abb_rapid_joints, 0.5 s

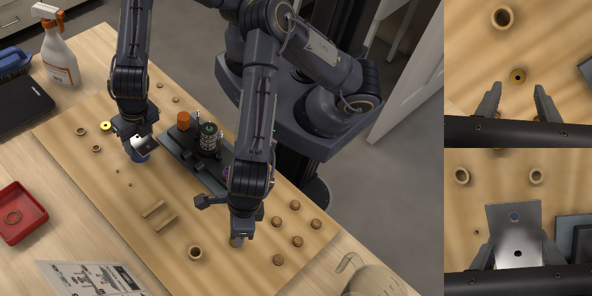R joints 8 49 33 89 -50 65 -44, 514 -107 67, 0 0 -100, -100 -1 0, 54. L joints -43 63 -78 94 47 64 97, 497 244 82, 0 0 -100, -67 -74 0, 46. Torso joints 537. Base. Camera 873 507 1014, -44 -39 -81, -73 68 6
T_ROB_R: MoveAbsJ [7.8,49.2,33.2,88.9,-49.9,64.7,-44.4], vmax, fine, tool0;
T_ROB_R: g_MoveTo 53.7;
T_ROB_L: MoveAbsJ [-42.8,62.9,-78.4,94.0,47.5,63.9,97.3], vmax, fine, tool0;
T_ROB_L: g_MoveTo 46.1;
Set_torso [537.0];
Set_base [0.0,0.0,0.0];

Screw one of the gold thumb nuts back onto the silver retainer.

T_ROB_R: MoveAbsJ [7.1,46.6,34.5,87.6,-47.5,68.2,-45.6], vmax, fine, tool0;
T_ROB_R: g_MoveTo 43.7;
T_ROB_L: MoveAbsJ [-42.9,62.9,-78.4,94.1,47.5,63.9,97.3], vmax, fine, tool0;
Set_base [0.1,0.0,0.0];
